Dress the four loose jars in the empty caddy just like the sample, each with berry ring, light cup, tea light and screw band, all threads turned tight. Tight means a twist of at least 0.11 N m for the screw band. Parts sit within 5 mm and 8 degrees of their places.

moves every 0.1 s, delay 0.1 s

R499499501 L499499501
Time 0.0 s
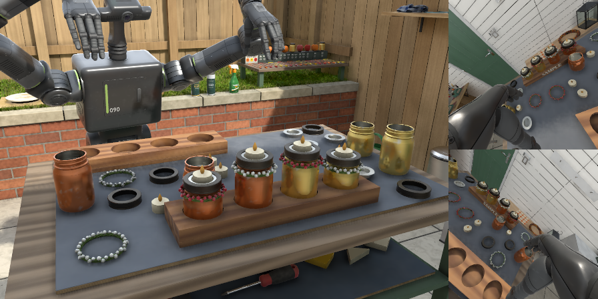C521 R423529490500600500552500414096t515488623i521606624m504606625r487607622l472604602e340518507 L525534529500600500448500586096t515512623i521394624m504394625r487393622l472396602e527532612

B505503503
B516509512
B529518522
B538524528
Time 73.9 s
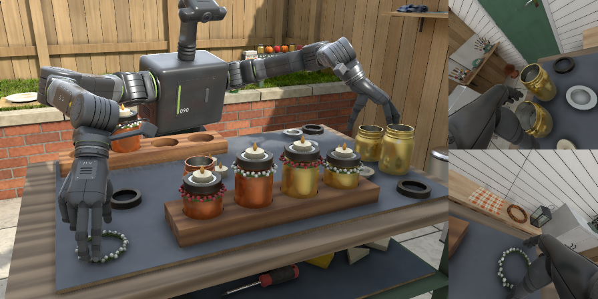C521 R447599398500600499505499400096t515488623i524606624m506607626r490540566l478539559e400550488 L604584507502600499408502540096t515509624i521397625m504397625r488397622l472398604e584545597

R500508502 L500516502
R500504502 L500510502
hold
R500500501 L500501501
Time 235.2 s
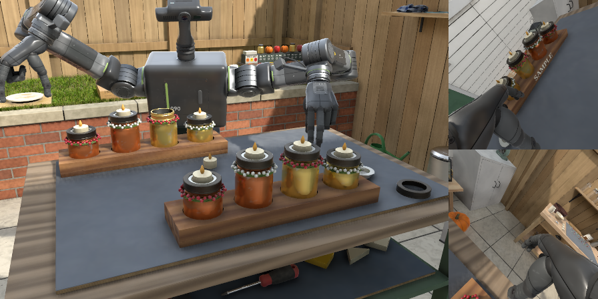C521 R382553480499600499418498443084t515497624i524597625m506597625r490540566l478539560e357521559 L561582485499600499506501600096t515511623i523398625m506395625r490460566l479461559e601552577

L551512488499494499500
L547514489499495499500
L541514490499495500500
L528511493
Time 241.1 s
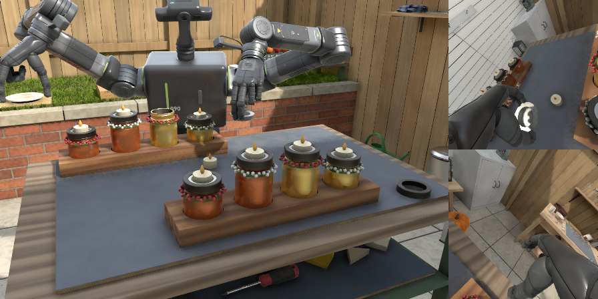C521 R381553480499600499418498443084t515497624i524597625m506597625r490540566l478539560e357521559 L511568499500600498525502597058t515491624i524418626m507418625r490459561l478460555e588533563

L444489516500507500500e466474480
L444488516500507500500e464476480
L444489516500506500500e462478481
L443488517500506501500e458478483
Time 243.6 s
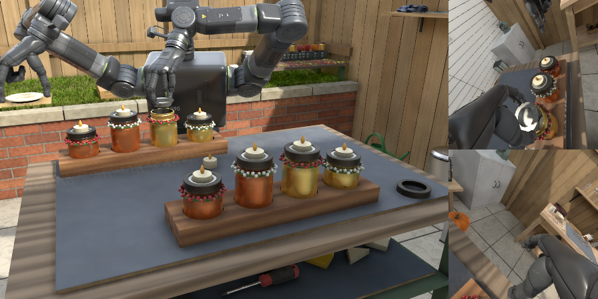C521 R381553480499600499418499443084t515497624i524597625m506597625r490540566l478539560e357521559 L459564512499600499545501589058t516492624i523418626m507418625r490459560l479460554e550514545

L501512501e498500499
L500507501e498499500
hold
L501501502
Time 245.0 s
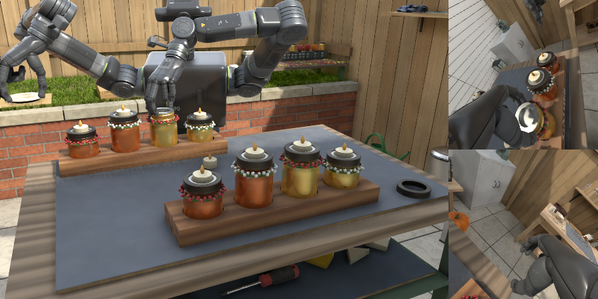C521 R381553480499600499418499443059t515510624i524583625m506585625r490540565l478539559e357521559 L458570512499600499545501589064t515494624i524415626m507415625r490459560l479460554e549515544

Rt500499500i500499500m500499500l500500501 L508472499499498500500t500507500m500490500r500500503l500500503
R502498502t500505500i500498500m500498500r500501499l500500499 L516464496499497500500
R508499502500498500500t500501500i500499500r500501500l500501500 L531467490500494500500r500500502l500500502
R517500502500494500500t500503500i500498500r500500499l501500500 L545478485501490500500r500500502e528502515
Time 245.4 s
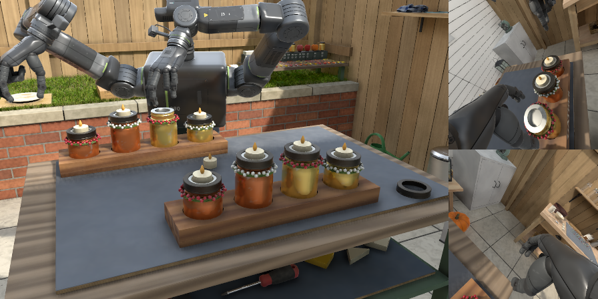C521 R381553480499600499418499443051t515514624i524579625m506581625r490540566l479539559e357521559 L461560511499600498543502590084t515503624i524404626m507404625r490459563l478460557e552513547

R532502503500489500500t500499500i499500500r500500501l500500501 L554489481500488500500l500500501e533506515
R545503505500485500500i500501500 L556497480500488500500e534510514
R554504506499482500500i500501500 L556503481500488500500r500501501e532514512
R557506507500480500500 L556507480500488500500l501501501e530516512
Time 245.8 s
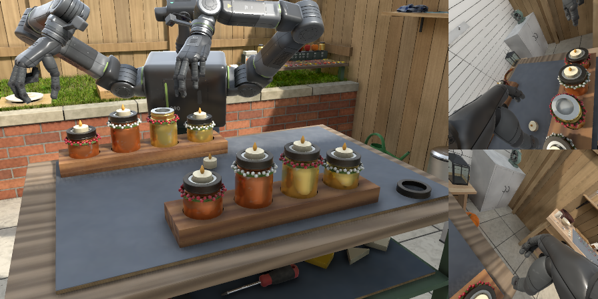C521 R393554481499600499427498432048t515515624i523578625m506579625r490540566l478539560e360519558 L481554504499600498529502596084t515503624i524404626m507403625r490459565l478460558e564515553

R558505506500480500500 L555508480500488499500e528517512
R558504506500480500500 L555508481500488499500e526517512
R558505507500480500500 L555508481499488499500e524517512
R558505507500480499500 L555508481499488500500e523517512
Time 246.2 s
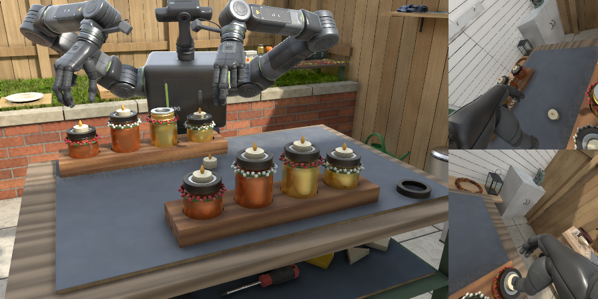C521 R416557483499600499449498414049t515515624i524579625m506579625r490540567l478539560e366517553 L504558495499600499512501599084t515503624i524404626m507403625r490460566l479461559e577522558

R558505507500480499500 L555508481500488500500e520517511
R558504506500479499500 L554508480500488500500e517516510
R558506506500479500500 L554509480500487499500e514515508
R558505506500480500500 L554508480500487499500e513514508
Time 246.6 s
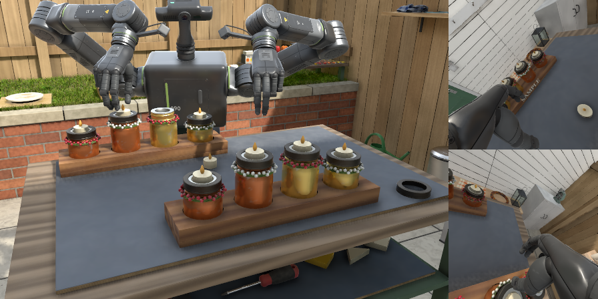C521 R441560486499600499475498403049t515515624i524579625m506579625r490540567l478539560e376515547 L527562487499600499494501600084t515503624i524404626m507403625r490460566l479461559e585529563

R557506507500480499500 L553507481500488500500e510512506
R557507507500480499500 L554507481499488500500e509512505
R555511506500480499500 L554507481499488499500e507511503
R554516506500481499500 L553508481500488499500e504508500
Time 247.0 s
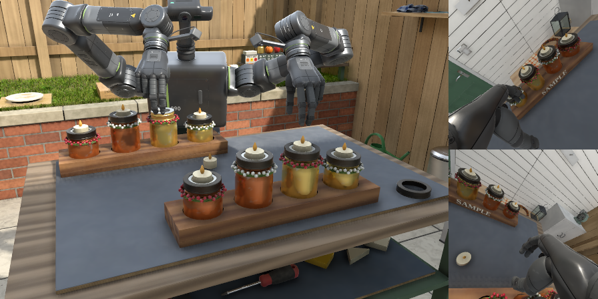C521 R465563488499600499504499400049t515515624i524579625m506579625r490540567l478539560e388515540 L550565478499600499477501597084t515503624i524404626m507403625r490460566l479461559e590535566

R550525505500482499500 L552508480500488499500
R545532505499484499500 L553507480499488499500
R533540504499488499500 L554508480499488500500
R521541503499492500500e516516487 L553508481499488500500
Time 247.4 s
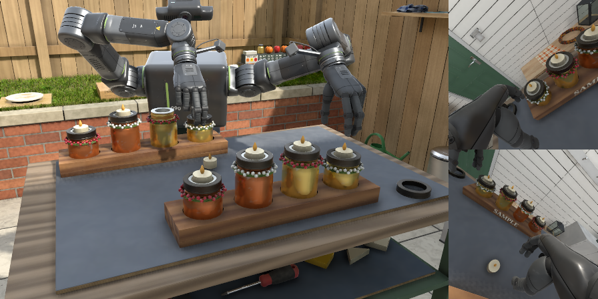C521 R487573490500600499530499405049t515515624i524579625m506579625r490540567l478539560e401520532 L573569470500600499460501592084t515503624i524404626m507403625r490460566l479461559e592538565

R510534502500496500500e510512491 L552509481500488499500e494503488
R503522502500498499500 L551512481500488499500e492504485
R499509501 L549516482499488499500e491505481
L547522483499489499500
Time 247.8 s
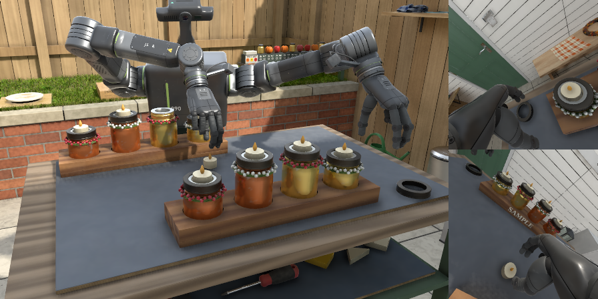C521 R493587491500600499537499407049t515515624i524579625m506579625r490540567l478539560e405525528 L596574462500600499445501584084t515503624i524404626m507403625r490460566l479461559e590541560

L540528485499491499500
R499499501 L530533489500493500500
L516528494
L505518498499498499500
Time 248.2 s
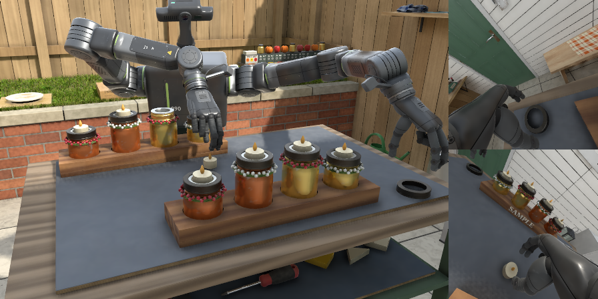C521 R493588491501600498538498407049t515515624i524579625m506579625r490540567l478539560e405526528 L613586455500600499434501575084t515503624i524403626m507403625r490460566l479461559e587546553

L500508500
hold
hold
hold
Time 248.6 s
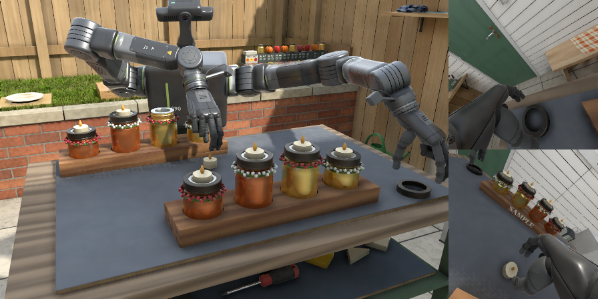C521 R493588491501600498538498407049t515515624i524579625m506579625r490540567l478539560e405525528 L615591454501600499433502574084t515503624i524403626m507403625r490460566l479461559e587548552

hold
hold
R497499501 L497497502
L496497502
hold
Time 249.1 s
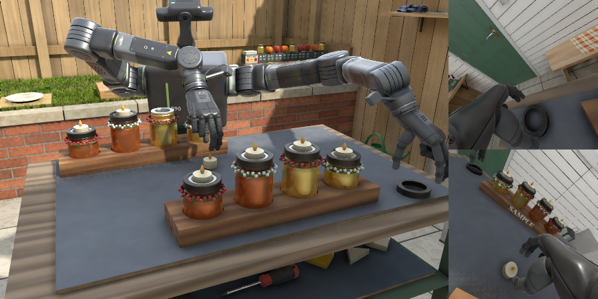C521 R493588491501600499537498407049t515515624i524579625m506579625r490540567l478539560e405526528 L614591454501600499433502574084t515503624i524403626m507403625r490460566l479461559e587548552

hold
R499500501 L499500501
R499505501 L499504501
R499511502 L499509501
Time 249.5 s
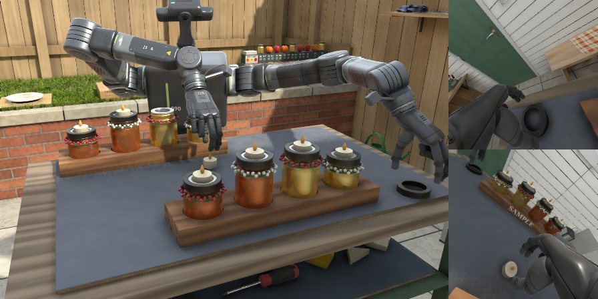C521 R493588491501600498537498407049t515515624i524579625m506579625r490540567l478539560e405526528 L614592454501600499433502574084t515503624i524403626m507403625r490460566l479461559e587548553

R499519502 L499515502
R499523501 L499519502
R499520501 L499517502
R499514501e505504497 L499512501e500502499
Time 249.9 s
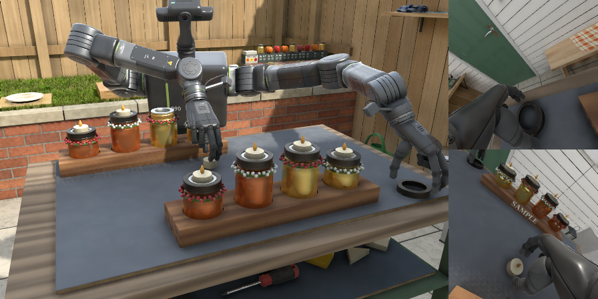C521 R492596491501600499537498407049t515515624i524579625m506579625r490540567l478539560e405529526 L614599455501600499433502574084t515503624i524403626m507403625r490460566l479461559e588551553

R499507501 L498504501
hold
hold
L499499501
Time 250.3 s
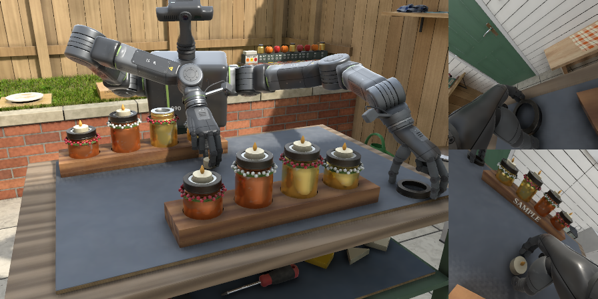C521 R492599491501600498538498407049t515515624i524579625m506579625r490540567l478539560e406530526 L614601455501600499433502574084t515503624i524403626m507403625r490460566l479461559e588551553

hold
hold
Rt500505500i500495500m500495500
hold
Rt500505500i500495500m500495500
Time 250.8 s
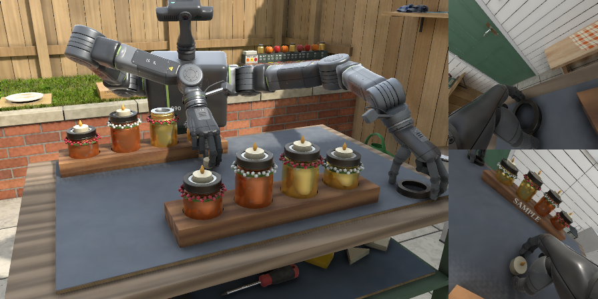C521 R492599491501600499537498407047t515516624i524578625m506578625r490540567l478539560e406530526 L614601455501600499433502574084t515503624i524403626m507403625r490460566l479461559e588551553

Rt500504500i500495500m500495500
Rt500504500i500495500m500495500
Rt500504500i500495500m500495500
Rt500504500i500495500m500495500
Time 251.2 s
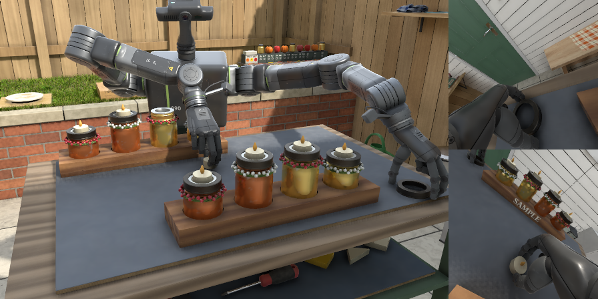C521 R492599491501600499537498407034t515521624i524571625m506571625r490540567l478539560e406530526 L614601455501600499433502574084t515503624i524403626m507403625r490460566l479461559e588551553

Rt500499500i500501500m500495500
Rt500504499i500499499m500499499r500500499l501500499
Rt500506499i499498499r500500497l501500497
R499496501t500508499m500499499
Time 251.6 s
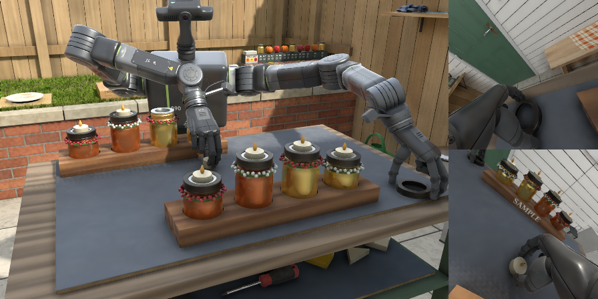C521 R492599491501600498537498407032t515521625i524569625m506568625r490540566l479539559e406530526 L614601455501600499433502574084t515503624i524403626m507403625r490460566l479461559e588551553

R499490501t500506499r500500497l500500497
R499480501i500497500r500500497
R498471502m500497499l500501498
R496461503
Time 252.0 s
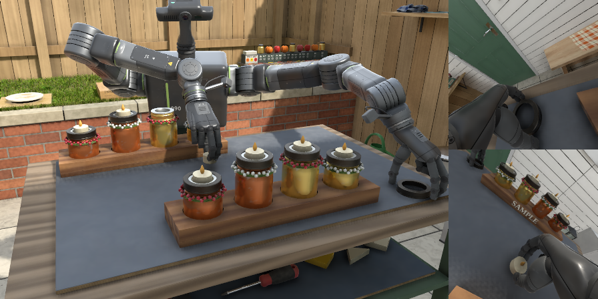C521 R492594491501600498537498407031t515523624i524570625m506569625r490540562l479539556e405528526 L614601455501600499433502574084t515503624i524403626m507403625r490460566l479461559e588551553

R493451505e494482512
R488447508500501500500e490478516
R482448513e484480517
R474454517500501500500e477483518
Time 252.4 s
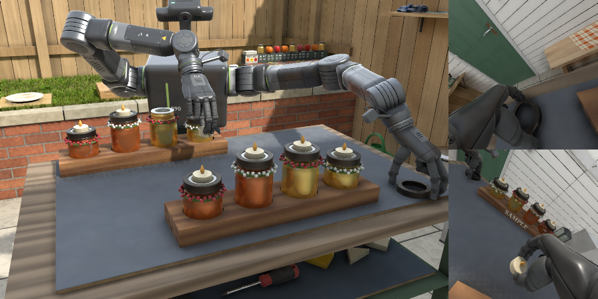C521 R489575493501600498537498407031t515523624i524569626m506569625r490540561l479540555e402521531 L614601455501600499433502574084t515503624i524403626m507403625r490460566l479461559e588551553

R466463522500502500500e470486519
R459472526e465490520
R456481528500502500500e461495521
R455489528501502501500t501505499r500501499e460499521
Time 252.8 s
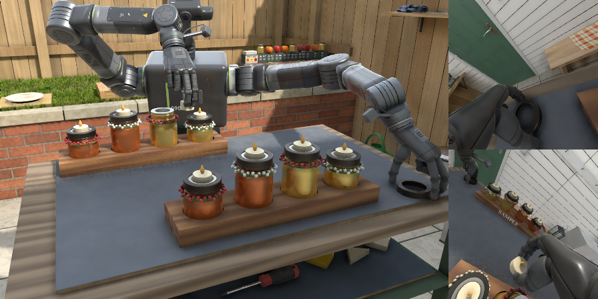C521 R475561502501600498535498406031t515523624i524569626m506569625r490540561l479540555e389515540 L614601455501600499433502574084t515503624i524403626m507403625r490460566l479461559e588551553

R459495526501502501500e464502520
R468499521501502500500
R479504514
R489504508
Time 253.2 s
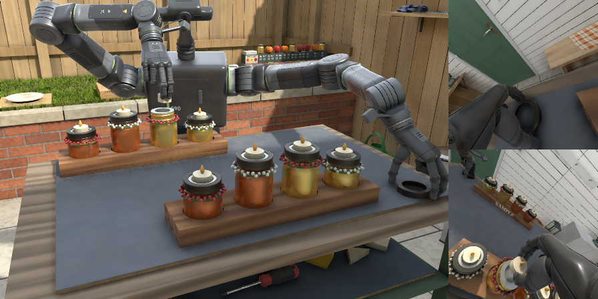C521 R460559512501600498532498405031t515523624i524569626m506569625r490541561l479540555e374515548 L614601455501600499433502574084t515503624i524403626m507403625r490460566l479461559e588551553

hold
R499500501
hold
hold
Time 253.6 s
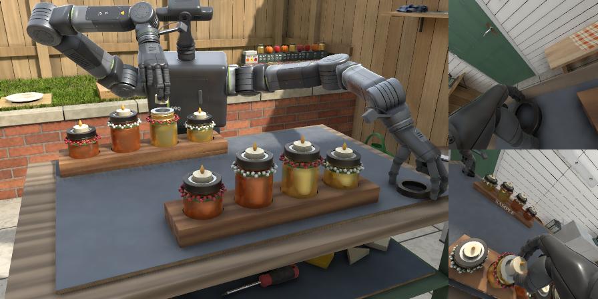C521 R459560513501600499532499405031t515523624i524569626m506569625r490541561l479540555e371516549 L614601455501600499433502574084t515503624i524403626m507403625r490460566l479461559e588551553

R499504500
R499509500
R499514499
R499515499
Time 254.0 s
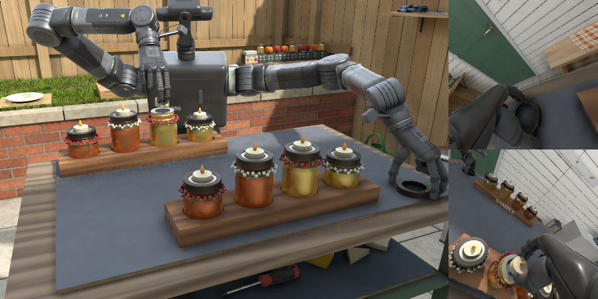C521 R459563512501600499532499405031t515523624i524569626m506569625r490541561l479540555e371517548 L614601455501600499433502574084t515503624i524403626m507403625r490460566l479461559e588551553

R499513500
R499508501499500500500
R499503501
hold
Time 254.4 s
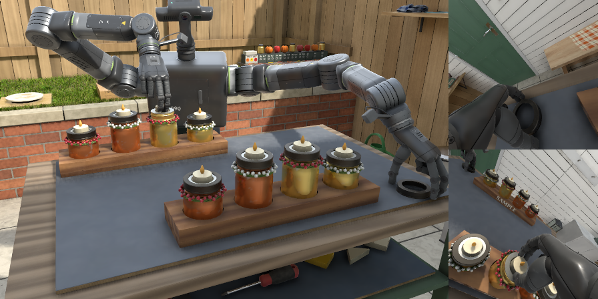C521 R459568512501600498532498405031t515523624i524569626m506569625r490541561l479540555e371519547 L614601455501600499433502574084t515503624i524403626m507403625r490460566l479461559e588551553

hold
Rt501504500m500498500 Lt500497500i500502500m499502500
Rt500501500i500499500m500499500 Lt500495500i500504500m499505500
Rt500499500i500501500m500501500 Li500504500
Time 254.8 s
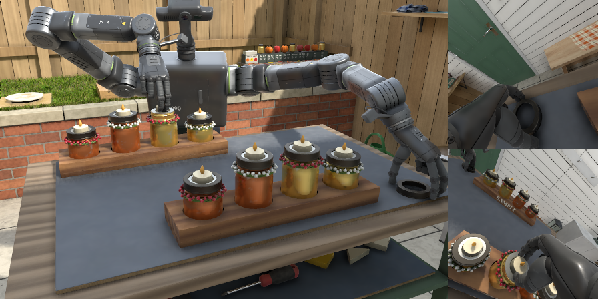C521 R459568512501600498532498405032t515522624i524569626m506569625r490541561l479540555e371519547 L614601455501600499433502574081t515501625i524405626m506404625r490460566l479461559e588551553

Rt500499500i500502500m500502500 Lt499496500i500504500m500505500
Rt500498500i500502500m500502500 Lt499496500i500504500m500505500
Rt500497500i500503500m500503500 Lt500496500i500504500m500505500
Rt500494500i500506500m500506500r500500501l500500501 Lt500499500i500504500m501500500
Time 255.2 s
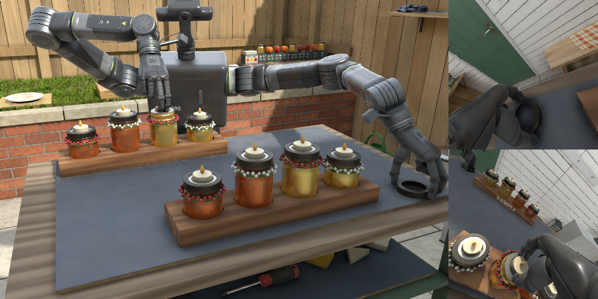C521 R459568512500600498532498405035t515521624i524571626m507571625r490541561l479540555e371519547 L614601455501600499433502574071t515497624i523410626m506410625r490460566l479461559e588551553

Rt500492500i500507500m500507500r500500502l500500502 Lt500501500i500504500m500499500
Rt500493500 Lt500488500i500504500m500505499r500500499l500500499
Rr500500502l500500502 Lt501475498i499509500m500512498r500500497l500500498
Rt500501500r500500502l500500502 L499497501t502465496i499514500m500516498l501500497
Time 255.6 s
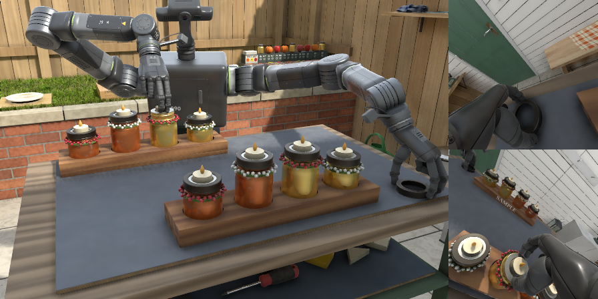C521 R459568512500600498532498405050t515513624i524578626m507578625r490541562l478540557e371519547 L614601455501600499433502574069t515496624i524412625m506411625r490460565l479461559e588551553

R499500501r500500502 L499492501i499515500m500516498r500500497
Rt500503500r500500502 L499484501t502466495i499518499m500518497r500500497l501499497
Rl501499501 L496471502t502467495m500519497
Rr500499501 L491461504r500500497l500500498
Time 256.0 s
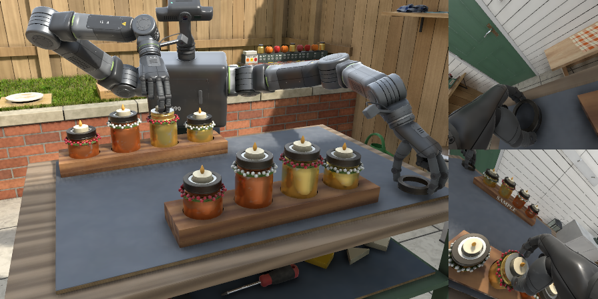C521 R459568512500600498532498405049t515515624i524579626m507578625r490541565l478540558e371519547 L614598455501600499433502574067t515494625i524412626m506411625r490460561l479460555e588550553

Rr500499501 L481454508500499500500i498517499r500499497l500500498
L470454512e498478508
R499493502 L460459516500498500500e499477511
R499485501 L453467519500497500500t503466495m499518497r500499498l500499498
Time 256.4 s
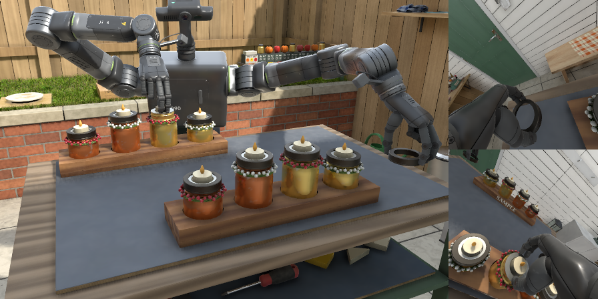C521 R459568512500600498532498405048t515515624i524579626m507578625r490540566l479539559e371519547 L605580458501600498432502574066t515494625i524413626m507412625r490459558l479460553e588544555

R498474500e502492507 L449476521501496500500
R496466497 L446481521501496500500
R486464487500501500500 L444486521500497501500r499499499l500499499
R475467475500503500500 L443488521500497501500e493486501
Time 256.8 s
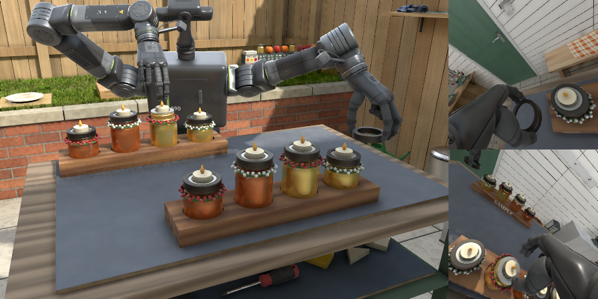C521 R458557511500600498532498405048t515515624i524579626m507578625r490540566l479539559e371516549 L584571466502600498429502570066t515494625i524413626m506412625r490458557l478459551e587537560

R466476465500504500500 L443489521501497500500
R462486461500503500500 L443490521501496500500
R460495458500503500500e487513499 L442490522501496501500
R461499459500504500500e489512499 L444490521500497501500
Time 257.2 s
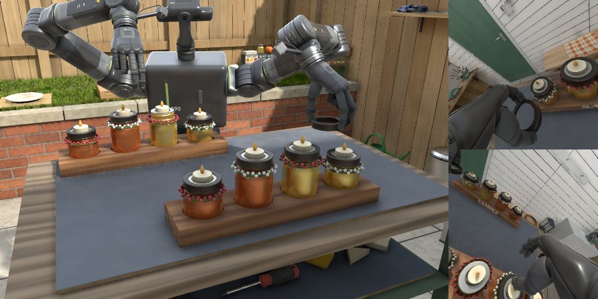C521 R444549496500600499528499404048t515515624i524579626m507578625r490540566l479539559e366520550 L561567474501600498425502566066t516494625i524413626m506412625r489458556l478458551e584531559

R461502459499504500500e491513497 L444489522501497500500
R461504459499504500500e493514495 L444490522501497500500e474480488
R461504458499504500500e495513494 L443489522501497500500t501466495r500499500e471479488
R461504459499504500500e498511492 L444490521500497501500e470480488
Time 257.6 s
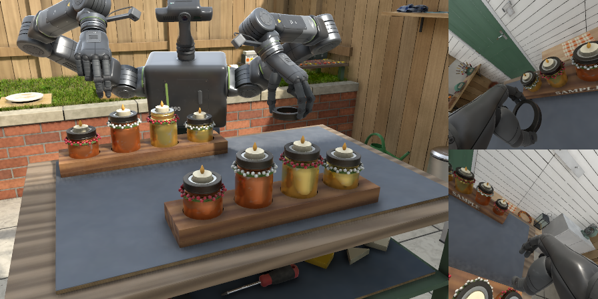C521 R428550478501600499522499403048t515515624i524579626m507578625r490540566l479539559e362525549 L538563483502600499422502563066t516494625i524413626m506412625r489458556l478458551e576524555

R461504459499504500500e501510491 L444490522500496501500e466481487
R463503460499504500500 L445489521500496500500e464482488
R466503462500503501500 L446490521501497500500e461483489
R469502466500503501500 L445489521501497501500
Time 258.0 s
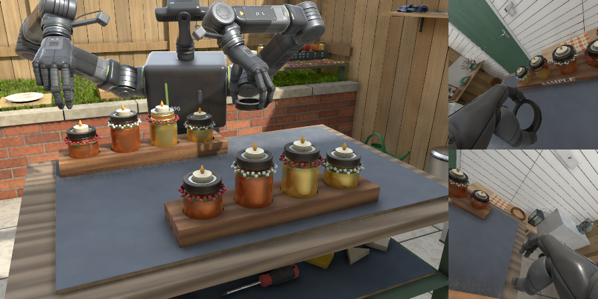C521 R412552461501600499517499401048t515515624i524579626m507578625r490540566l479539559e362529546 L515559491502600498419502559066t516494625i524413626m506412625r490457556l478458551e562515551

R478502475499502500500 L445490522500497501500e454481496
R486500485 L446490522500497500500e450478502
R494499495499501500500 L445490523500497500500e449481503
R499498500 L446490522500496501500t500466495m501517497e450489500
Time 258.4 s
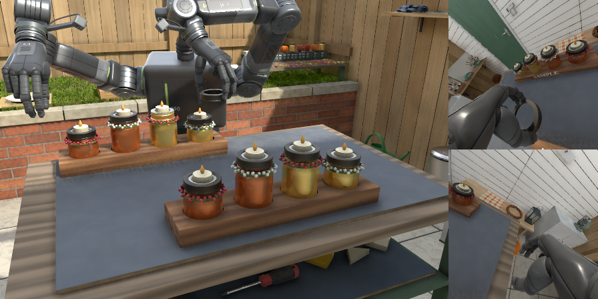C521 R403553451501600499515499401048t515515624i524579626m507578625r490540566l479539559e365532542 L492555500502600499416502555066t516494625i524413626m506412625r490457556l478458551e544507549

L446493521500496501500e450495499
L448496521500497501500e450498500
L451502520500497500500e454505495
L456507518e460511490
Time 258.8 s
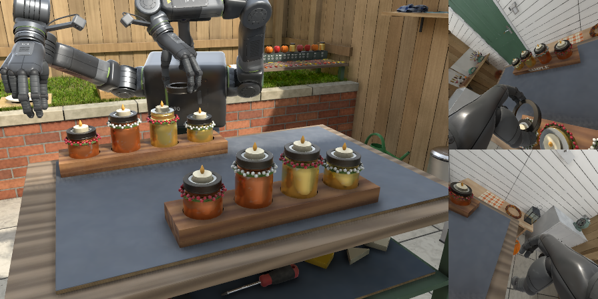C521 R403554451500600499514499401048t515515624i524579626m507578625r490540566l479539559e365532542 L469553508501600499414502550066t514494625i524413626m507412625r490457556l478458551e523504550

L472512512501499501500
L487513507500499501500
L498508502
L501502501
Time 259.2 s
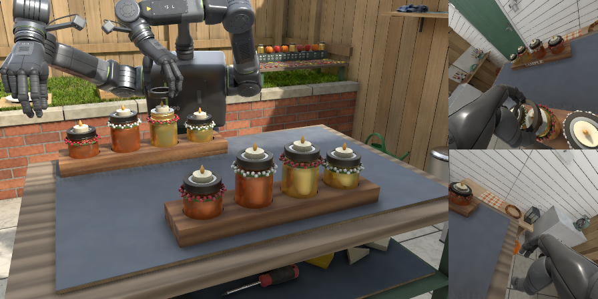C521 R403554451500600498514498401048t515515624i524579626m507578625r490540566l479539559e365531542 L459558512502600499412502548066t514494625i524413626m507412625r490457556l478458551e511507547

L501499501t503467495m500518497
hold
hold
hold
R502498501 L502499501
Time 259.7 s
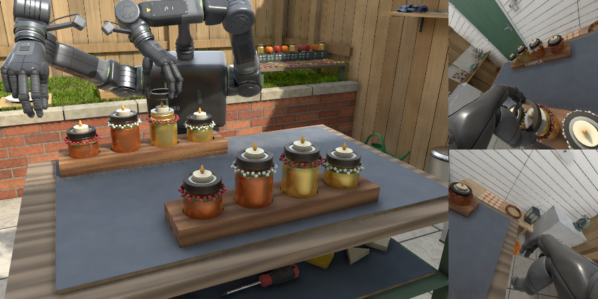C521 R403553451500600498514498401048t515515624i524579626m507578625r490540566l479539559e365531542 L458558512501600499412502548066t515494625i524413626m507412625r490457556l478458551e511507547

R503498501 L504499501
hold
hold
hold
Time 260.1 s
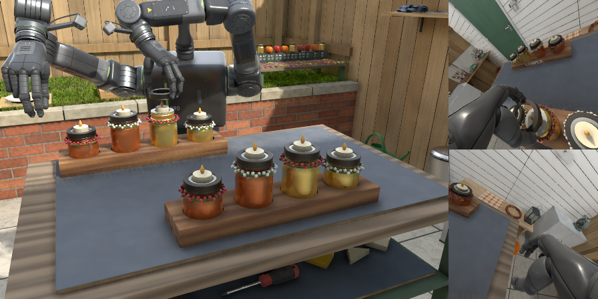C521 R404553451500600498514498401048t515515624i524579626m507578625r490540566l479539559e365531541 L459558512501600499412502548066t515494625i524413626m507412625r490457556l478458551e512507547

L501500501
L500505500502500503500
L500510499504500506500
L502513499505500508500
L504515499505500509500
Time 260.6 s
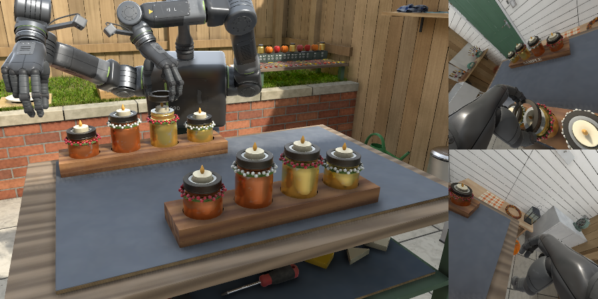C521 R404553451500600498514498401048t515515624i524579626m507578625r490540566l479539559e365531541 L459561512497600501413497548066t515494625i524413626m507412625r490457556l478458551e513508545

L504513499504500508500
L503510500503500506500
L502507501
L501505501
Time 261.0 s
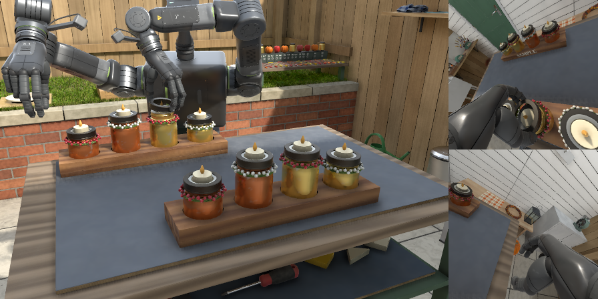C521 R404553451500600498514498401048t515515624i524579626m507578625r490540566l479539559e365531541 L459566511487599507414485548066t515494625i524413626m507412625r490457556l478458551e519511541

L499502502500500501500
L497500503500500500500t503466495
L497500504499500498500
L498501503497500495500e489503499
